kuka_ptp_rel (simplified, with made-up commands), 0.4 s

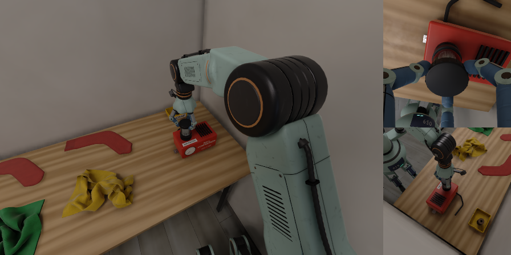R joints -12 26 77 -2 67 105, 538 108 183, 1 0 -100, -4 -100 0, 50, tips 0 -33 145, 28 16 146, -28 17 146. Torso joints 208. Camera 55 192 657, 68 -16 -72, -23 -97 0

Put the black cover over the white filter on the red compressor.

PTP_REL {A1 0.01, A2 0.16, A3 -0.05, A4 -0.07, A5 -0.02, A6 47.36}
GRIP(34.9)
